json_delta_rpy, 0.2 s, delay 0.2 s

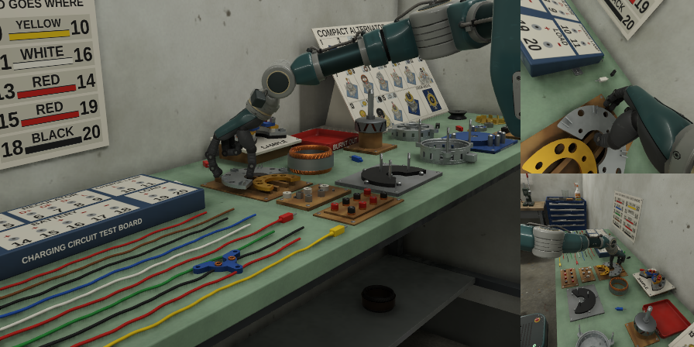R 738 -85 23, 0 0 -100, 89 45 0, 56, tips 16 11 125, 24 82 125, 6 82 125, -10 40 66, -22 39 59. Base. Camera -178 815 368, 66 -71 -27, -74 -67 -4

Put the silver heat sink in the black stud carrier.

{"arm": {"grip": 0.44, "thumb": {"thumb_x": 0.2, "thumb_y": 1.7, "thumb_z": 0.0}, "index": {"index_x": 0.0, "index_y": -3.1, "index_z": 0.0}, "middle": {"middle_x": 0.0, "middle_y": -3.3, "middle_z": 0.0}}}
